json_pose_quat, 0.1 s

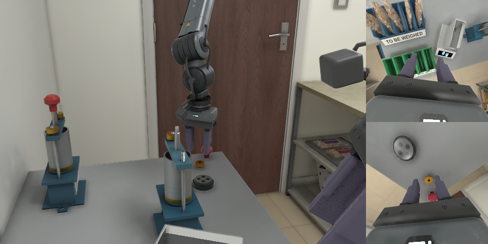R 355 -280 71, 0 0 -100, 82 -57 0, 40. L 392 370 284, 41 -19 -89, -42 -91 0, 50. Camera 588 614 496, -19 -92 -35, -98 21 -1
{"right": {"position": [0.355, -0.280, 0.071], "rotation": [0.002, 0.885, 0.465, -0.001], "gripper": 0.040}, "left": {"position": [0.392, 0.370, 0.284], "rotation": [0.051, 0.951, -0.206, 0.227], "gripper": 0.050}}

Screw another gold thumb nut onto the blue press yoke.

{"right": {"position": [0.348, -0.295, 0.054], "rotation": [-0.001, 0.864, 0.503, 0.001]}}
